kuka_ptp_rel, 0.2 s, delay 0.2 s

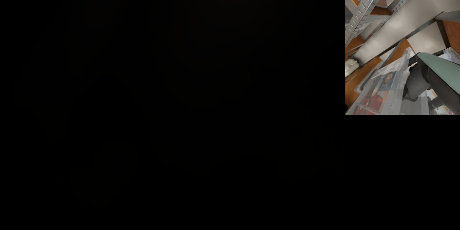R joints -12 85 34 -8 -74 -22, 795 186 1497, 25 -22 -94, 80 60 7, 29, tips 14 15 124, 23 75 126, 5 44 67, -11 40 59, -27 38 55. Torso joints 591. Base. Camera -349 -209 2341, 41 41 -81, 74 -68 3

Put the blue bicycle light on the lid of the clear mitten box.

PTP_REL {A1 -0.74, A2 -0.01, A3 1.23, A4 4.42, A5 -0.55, A6 -3.79}
GRIP(14.3)
